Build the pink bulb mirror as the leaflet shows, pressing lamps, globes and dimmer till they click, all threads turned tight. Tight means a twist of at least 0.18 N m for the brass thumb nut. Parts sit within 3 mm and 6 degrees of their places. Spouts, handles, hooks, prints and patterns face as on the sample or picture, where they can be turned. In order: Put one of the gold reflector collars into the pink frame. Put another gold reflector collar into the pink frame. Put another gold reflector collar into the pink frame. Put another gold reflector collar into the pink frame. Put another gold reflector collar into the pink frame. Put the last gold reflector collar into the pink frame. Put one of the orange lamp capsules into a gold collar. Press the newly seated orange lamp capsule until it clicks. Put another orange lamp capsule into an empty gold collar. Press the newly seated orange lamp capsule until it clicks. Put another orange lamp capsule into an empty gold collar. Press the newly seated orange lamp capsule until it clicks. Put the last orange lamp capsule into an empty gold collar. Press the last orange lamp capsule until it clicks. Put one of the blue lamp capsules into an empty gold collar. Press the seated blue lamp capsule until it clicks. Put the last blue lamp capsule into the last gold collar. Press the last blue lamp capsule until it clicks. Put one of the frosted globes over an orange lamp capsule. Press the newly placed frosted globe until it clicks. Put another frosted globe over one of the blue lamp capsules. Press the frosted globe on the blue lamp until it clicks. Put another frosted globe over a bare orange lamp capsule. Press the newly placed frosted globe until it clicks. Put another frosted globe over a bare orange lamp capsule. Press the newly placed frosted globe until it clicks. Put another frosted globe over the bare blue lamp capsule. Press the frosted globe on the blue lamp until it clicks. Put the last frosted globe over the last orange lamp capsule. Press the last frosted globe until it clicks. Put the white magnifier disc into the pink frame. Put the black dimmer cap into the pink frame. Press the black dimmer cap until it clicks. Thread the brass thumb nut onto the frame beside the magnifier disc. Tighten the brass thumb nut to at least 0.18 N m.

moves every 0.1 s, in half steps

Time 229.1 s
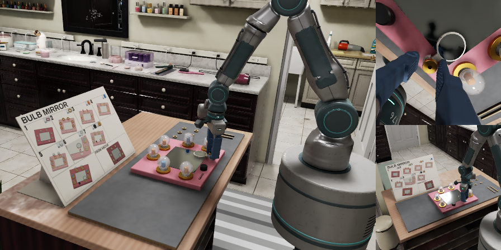C522 R534647530498600507471493595036e581502511

R491500492500392500500
R492502491500388500500
R494502487500386500500
R497500484500384500500
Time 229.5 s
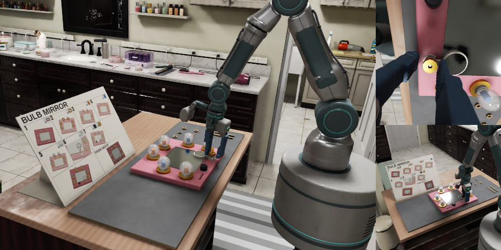C522 R532646528494600504412493546036e582501511

R500500484500384500500
R501502486498386501500
R505502485498386501500
R508502485500386500500
